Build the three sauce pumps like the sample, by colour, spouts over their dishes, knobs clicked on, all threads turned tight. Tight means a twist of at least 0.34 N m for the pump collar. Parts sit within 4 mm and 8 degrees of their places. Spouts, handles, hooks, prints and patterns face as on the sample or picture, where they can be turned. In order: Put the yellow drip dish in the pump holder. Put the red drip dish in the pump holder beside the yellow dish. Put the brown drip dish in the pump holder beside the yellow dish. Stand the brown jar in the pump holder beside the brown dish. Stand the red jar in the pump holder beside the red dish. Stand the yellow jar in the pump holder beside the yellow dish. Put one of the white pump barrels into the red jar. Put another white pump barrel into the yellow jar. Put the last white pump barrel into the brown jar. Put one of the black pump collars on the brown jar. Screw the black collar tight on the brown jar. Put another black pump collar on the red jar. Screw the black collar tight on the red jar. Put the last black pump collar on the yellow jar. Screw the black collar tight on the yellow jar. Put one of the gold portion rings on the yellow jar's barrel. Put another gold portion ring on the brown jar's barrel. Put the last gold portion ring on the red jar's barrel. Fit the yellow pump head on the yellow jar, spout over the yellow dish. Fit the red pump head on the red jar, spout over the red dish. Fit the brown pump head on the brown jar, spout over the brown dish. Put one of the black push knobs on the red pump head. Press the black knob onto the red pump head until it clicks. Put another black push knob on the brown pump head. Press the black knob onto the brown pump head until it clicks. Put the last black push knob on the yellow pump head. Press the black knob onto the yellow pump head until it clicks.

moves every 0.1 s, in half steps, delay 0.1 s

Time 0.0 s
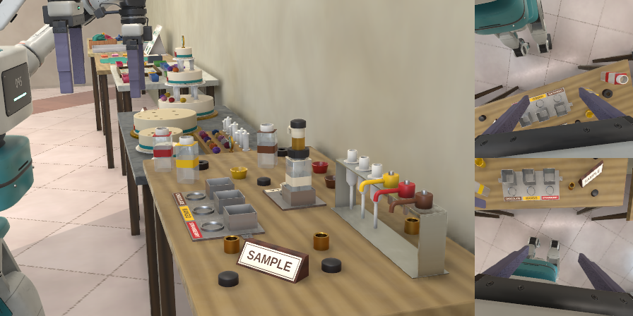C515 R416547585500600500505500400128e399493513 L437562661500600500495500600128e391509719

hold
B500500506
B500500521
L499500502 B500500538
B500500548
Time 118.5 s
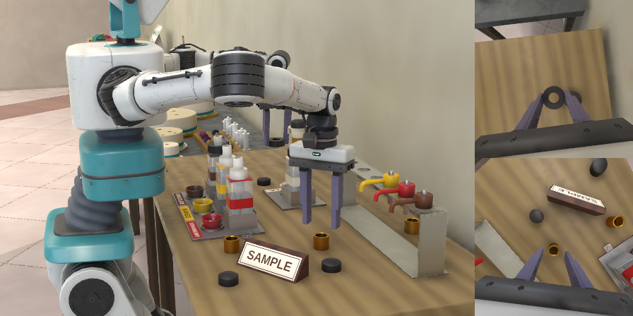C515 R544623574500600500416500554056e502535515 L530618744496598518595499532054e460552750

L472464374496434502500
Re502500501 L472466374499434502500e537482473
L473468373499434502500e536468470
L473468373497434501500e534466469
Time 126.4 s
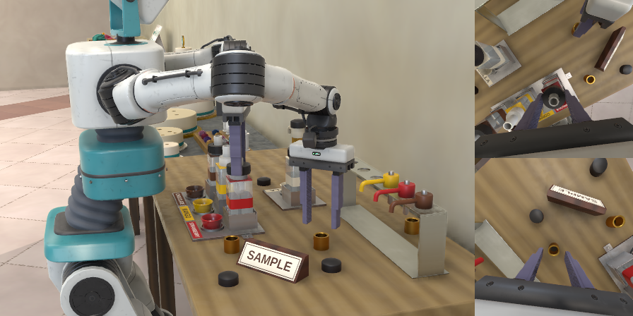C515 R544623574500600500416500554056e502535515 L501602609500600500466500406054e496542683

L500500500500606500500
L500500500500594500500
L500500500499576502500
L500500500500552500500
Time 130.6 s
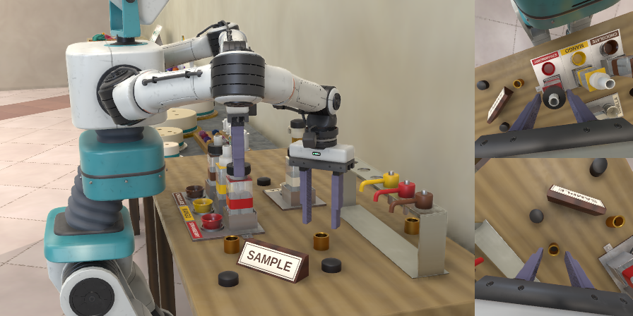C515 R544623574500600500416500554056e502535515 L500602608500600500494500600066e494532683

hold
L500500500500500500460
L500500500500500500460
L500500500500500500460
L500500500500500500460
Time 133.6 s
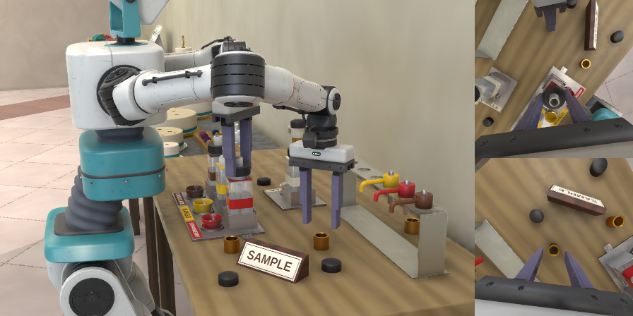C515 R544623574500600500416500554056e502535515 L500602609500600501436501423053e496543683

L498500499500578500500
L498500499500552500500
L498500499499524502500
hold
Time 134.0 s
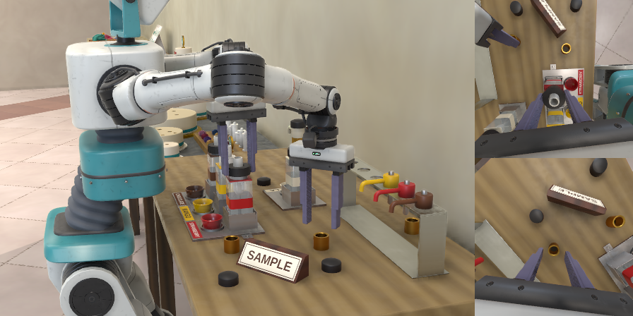C515 R544623574500600500416500554056e502535515 L500602609501600501404501471053e496545683

hold
hold
hold
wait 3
L498500499500500500512
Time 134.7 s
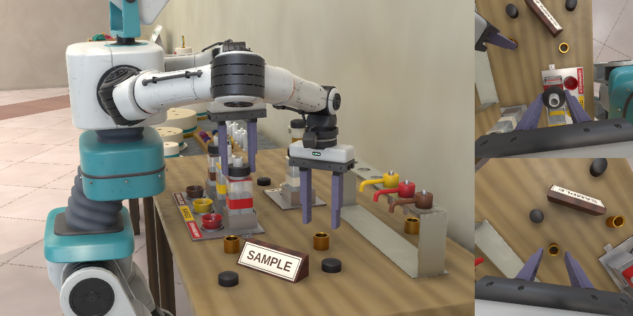C515 R544623574500600500416500554056e502535515 L500602609500600500403500474053e496545683

hold
hold
hold
hold
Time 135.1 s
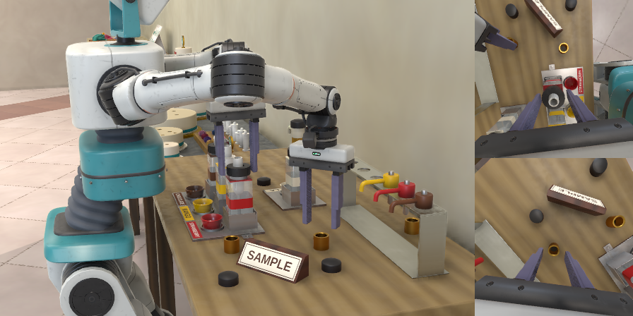C515 R544623574500600500416500554056e502535515 L500602608501600501403501474065e496545683

hold
L500500500500484500500
L500500500500460500500e500492504
L500500500500434500500
L500500500500410500500
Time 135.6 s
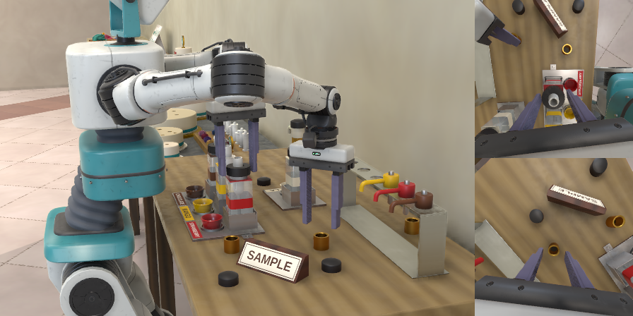C515 R544623574500600500416500554056e502535515 L500602608500600500408500460065e496544683

L500500500500400500500
L500500500500396500500e499490502
L500500500500394500500
L500500500500396500500
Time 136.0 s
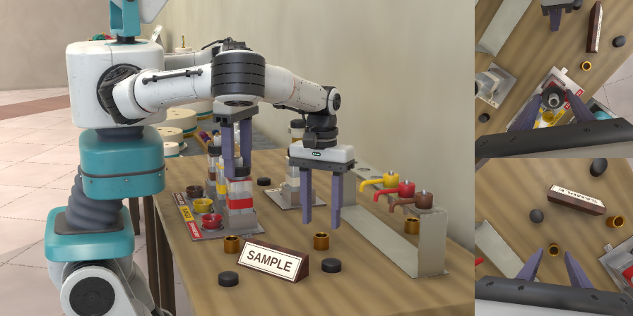C515 R544623574500600500416500554056e502535515 L500602608500600500459500409065e496543683

L500498500500396500500
L500500500500396500500e499490502
L500500500500396500500
L500500500500396500500
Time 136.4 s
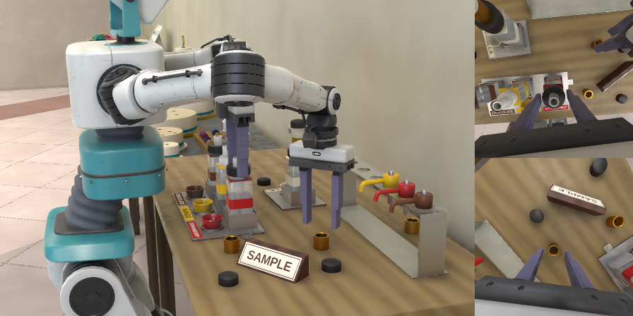C515 R544623574500600500416500554056e502535515 L500602608500600500537500407065e496541683

L500500500500394500500e498486503
L500500500500394500500
L500500500500396500500
L500500500500396500500
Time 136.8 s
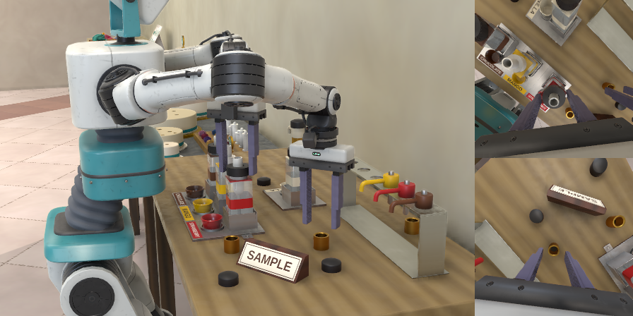C515 R544623574500600500416500554056e502535515 L500602608500600500593500463065e496539683

L500500500500396500500
L500500500500396500500e498484496
L500500500500394500500
L500500500500394500500
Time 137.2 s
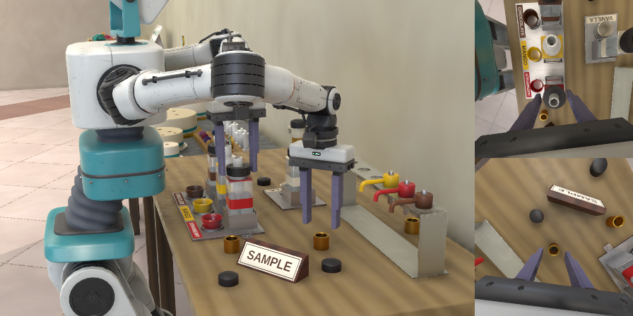C515 R544623574500600500416500554056e502535515 L500602608500600500591500541065e495537683

L500500500499396502500
L500500500499396502500e496482502
L500500500500406500500
L500498500500422500500
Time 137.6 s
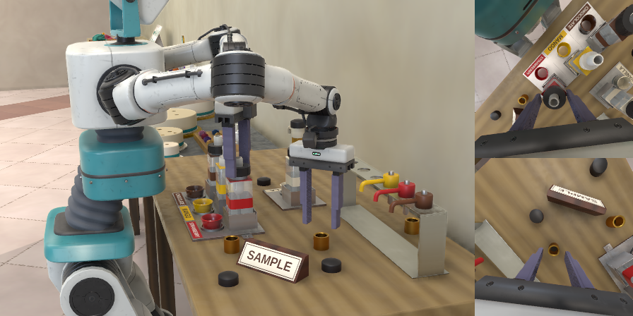C515 R544623574500600500416500554056e502535515 L500602608500600500533500594065e495534684

L500500500500448500500
L502500501500478500500
L500500500
L500500500500500500500
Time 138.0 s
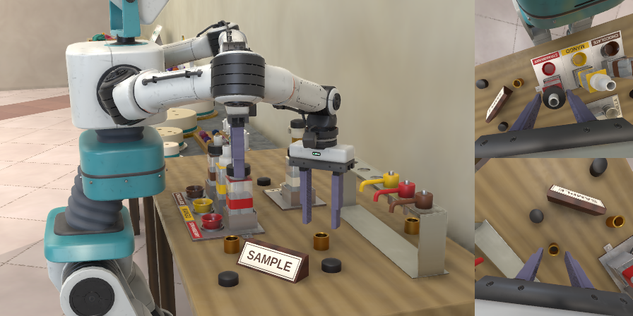C515 R544623574500600500416500554056e502535515 L500602608500600500493500600065e494532683

L500500500500500500460
L500500500500500500460
L500500500500500500460
L500500500500500500460
L500500500500500500490
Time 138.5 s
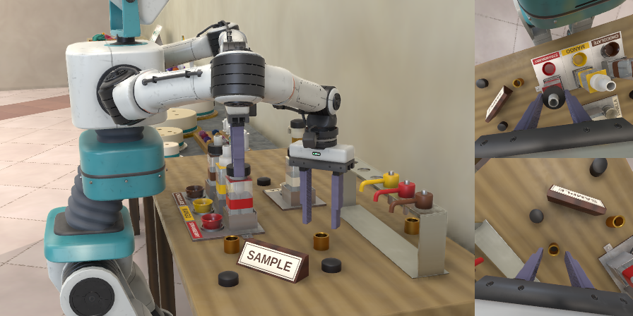C515 R544623574500600500416500554056e502535515 L500602608500600500493500600054e494532683

L500500500500500500490
L500500500500516500490
L500500500500540500500
L500500500500566500500
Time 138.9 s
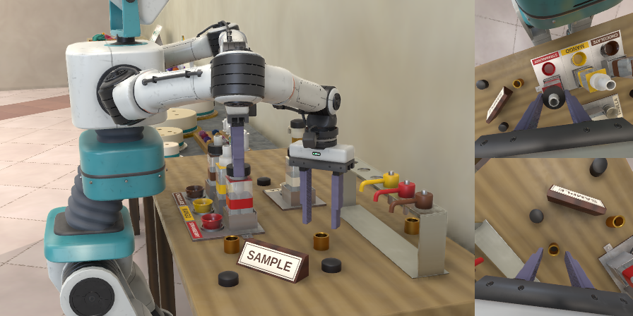C515 R544623574500600500416500554056e502535515 L500602608500600500497500600054e494532683

L500500500500590500500e503510499
L498500499500602500500
L499500497500604500500
L498500499500604500500
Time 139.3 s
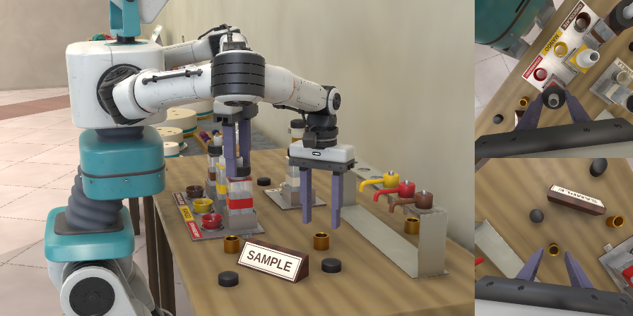C515 R544623574500600500416500554056e502535515 L500602609500600500557500582054e495535684

L500502500499604502500e502510501
L500502500499604502500
L500500500500604500500
L498500499500606500500
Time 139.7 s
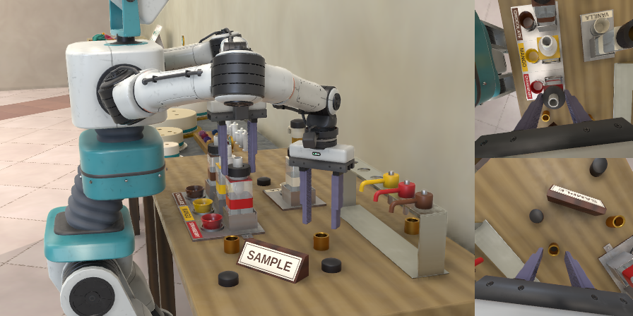C515 R544623574500600500416500554056e502535515 L500602609500600500599500516054e495538684

L498500499500606500500
L498502499500604500500e501508498
L498502499499604502500
L498502499499606502500
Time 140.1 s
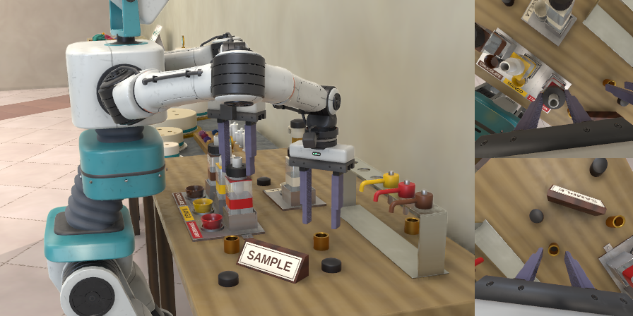C515 R544623574500600500416500554056e502535515 L500602609500600500580500440054e496540683

L500502500499606502500e501508498
L500502500500604500500
L498502499500604500500
L498502499500604500500
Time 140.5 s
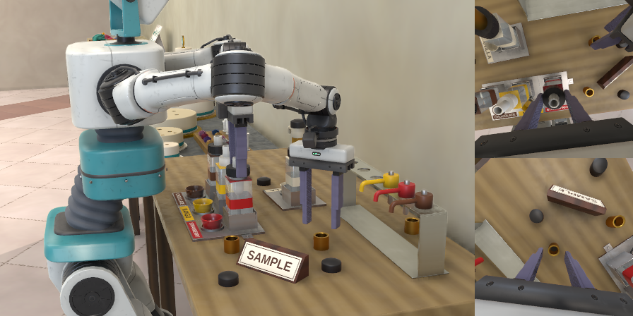C515 R544623574500600500416500554056e502535515 L500603608500600500512500401054e496542683

L500502500499604502500e500502500
L500502500499606502500
L500502500499606502500
L498502499500594500500
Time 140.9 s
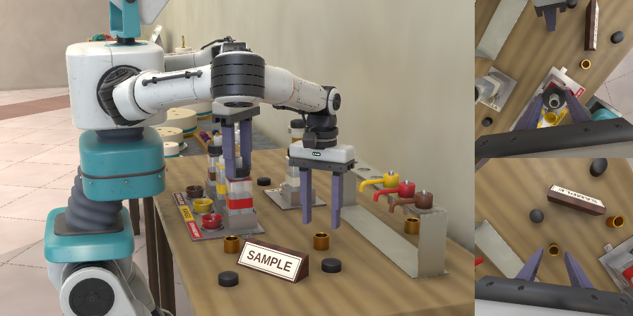C515 R544623574500600500416500554056e502535515 L500603608500600500436500423054e496543683

L498500499500578500500
L500500500499552502500
L500500500499522502500
hold
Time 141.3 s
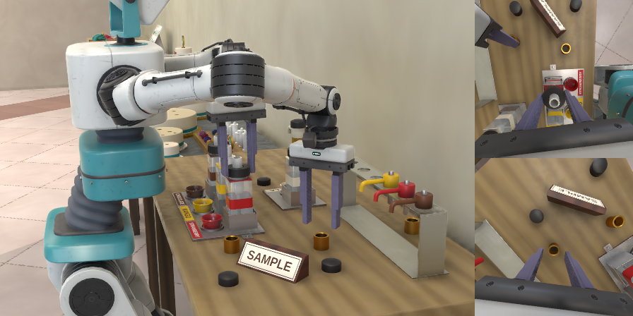C515 R544623574500600500416500554056e502535515 L500603608500600501404501471054e496545682

hold
L500500500500500500511
hold
hold
hold
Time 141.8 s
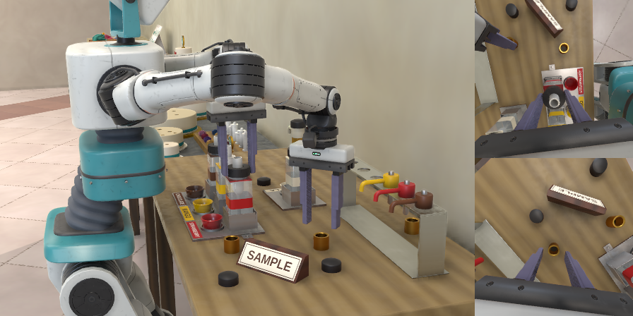C515 R544623574500600500416500554056e502535515 L500603608500600500404501473054e496545683

hold
hold
L500500500500496500500
L500500500500474500500
L500500500500446500500e500494504
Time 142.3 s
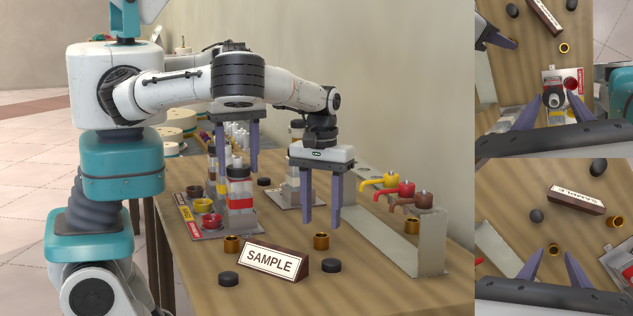C515 R544623574500600500416500554056e502535515 L500603608500600500404500472065e496545683

L500500500500420500500
L500500500500404500500
L498502499500398500500e499490502
L500500500500396500500
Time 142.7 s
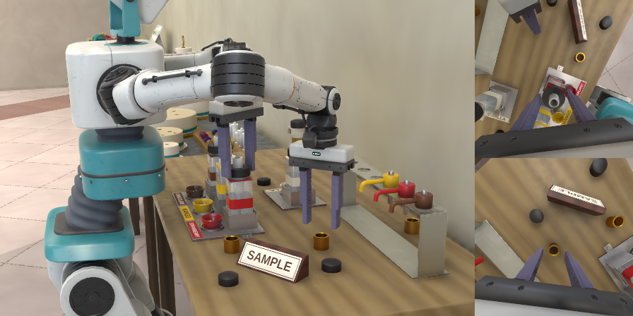C515 R544623574500600500416500554056e502535515 L500603608500600500434500425065e496544683

L499500502500396500500
L500500500500396500500
L500500500500396500500
L500500500500394500500e499488502
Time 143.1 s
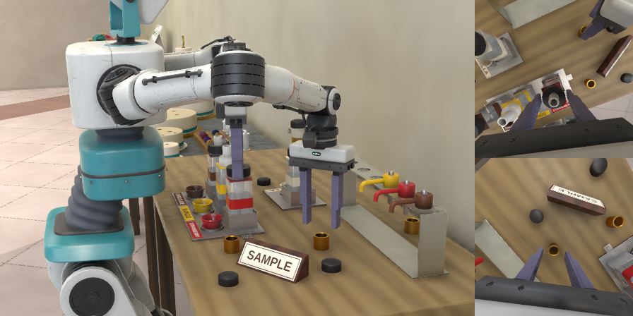C515 R544623574500600500416500554056e502535515 L500603608500600500508500400065e496543683

L500500500500394500500
L500500500500396500500
L500500500500396500500
L500500500500396500500e498488499
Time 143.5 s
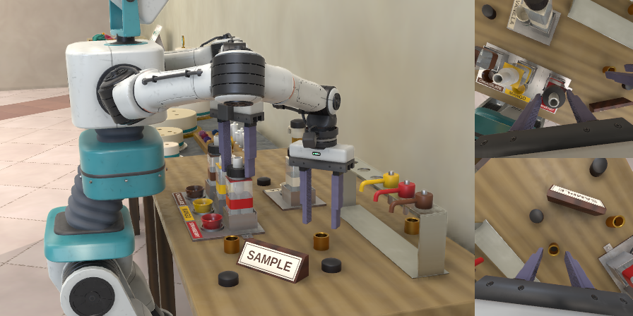C515 R544623574500600500416500554056e502535515 L500603608500600500578500437065e496541683

L500500500500396500500
L500500500500396500500
L500500500500396500500
L500500500500396500500e497484501
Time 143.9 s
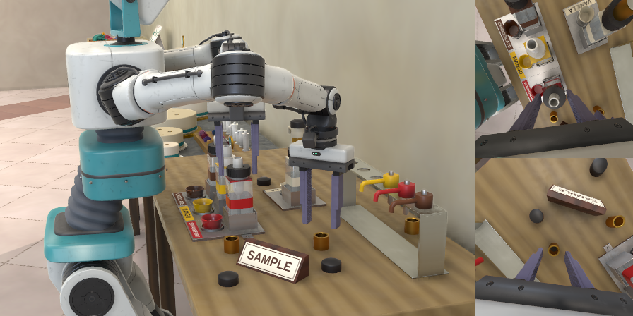C515 R544623574500600500416500554056e502535515 L500603608500600500599500512065e496539684

L500500500500396500500
L500500500499394502500
L500498500499394502500
L502500501500398500500e497482498
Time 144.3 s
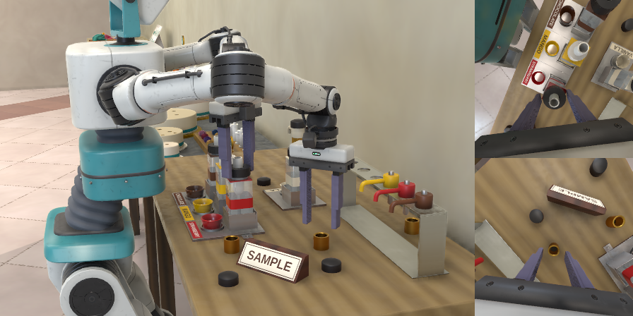C515 R544623574500600500416500554056e502535515 L500603608500600500560500580065e495536684

L500500500500414500500
L498500499500434500500
L500500500500464500500
hold
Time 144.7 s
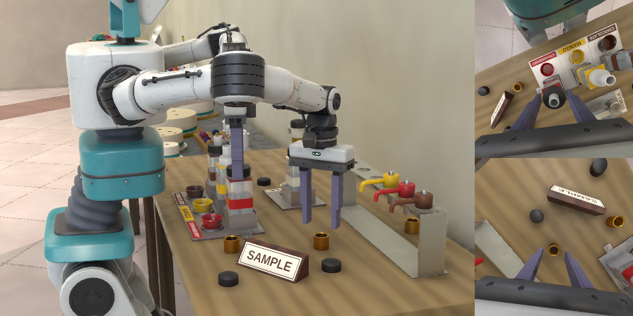C515 R544623574500600500416500554056e502535515 L500603608500600500495500600065e495533683

L500500500500498500500
L500500500500500500460
L500500500500500500460
L500500500500500500460
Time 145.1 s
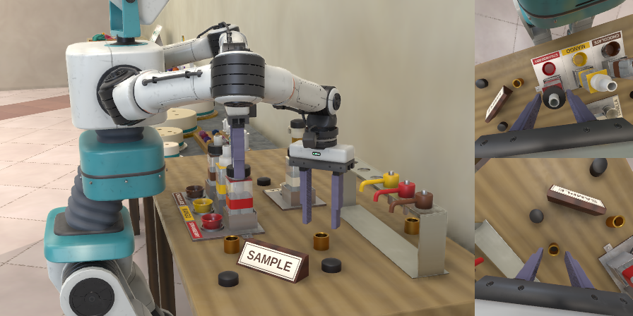C515 R544623574500600500416500554056e502535515 L500603608500600500493500600061e494533683

L500500500500500500460
L500500500500506500490
L500500500500526500490
L500500500500552500490
